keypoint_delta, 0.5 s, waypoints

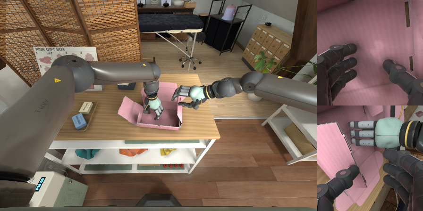R 102 465 446, -72 62 30, -58 -78 23, 35, tips 0 -26 145, 23 28 146, 0 27 147, -23 28 147. L -35 613 472, 0 100 0, -89 0 45, 39, tips 0 29 145, 23 -28 147, 0 -28 147, -23 -28 147. Base. Head 0 49. Camera 1494, 0 75 66, 100 0 0

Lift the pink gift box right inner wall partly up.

R570500493503503499498496502t500497500i500500500m500500500r500500500 L502513499491499503503501497t500502500i500499501m500495502r500495502 B500500500 E500500
